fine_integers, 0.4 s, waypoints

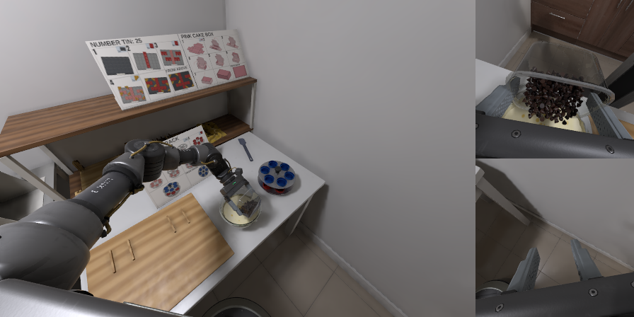R 354 -719 994, 56 0 -83, 0 -100 0, 46. L 507 29 911, -46 -71 -54, -84 55 0, 97. Base. Head 9 43. Camera 132 13 1525, 72 11 -68, 15 -99 0
35434,-71931,99422,-29992,29,-9250,4603,50650,2866,91063,10459,-19311,5735,9698,0,0,0,1555,7518

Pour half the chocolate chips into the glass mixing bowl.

35412,-71959,99406,-29990,31,-9253,4603,50356,2478,90841,11115,-20443,5125,8718,29,0,2,1553,7518
